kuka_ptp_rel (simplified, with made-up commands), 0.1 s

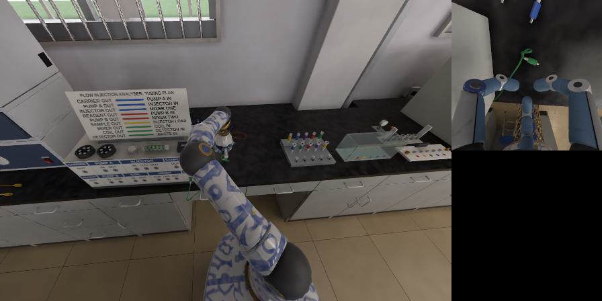R joints -45 65 -66 77 57 75 92, 604 103 94, -2 -1 -100, -40 -92 2, 28, tips 0 -22 133, 19 11 132, -19 11 132. Torso joints 545. Base. Head -5 47. Camera 20 144 749, 68 -6 -73, -9 -100 0

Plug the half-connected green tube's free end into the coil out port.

PTP_REL {A1 1.78, A2 1.67, A3 0.84, A4 -3.10, A5 0.36, A6 0.14, A7 1.48}
GRIP(27.2)
